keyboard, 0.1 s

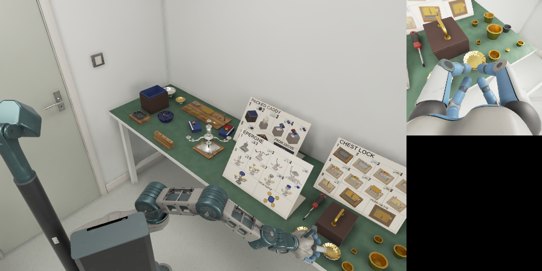R 473 1107 659, 78 58 22, -20 57 -79, 25, tips 0 -23 157, 22 0 157, 0 22 157, -22 0 157. Base. Camera 2001, 0 62 79, 100 0 0

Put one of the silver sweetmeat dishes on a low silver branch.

> f1 z2
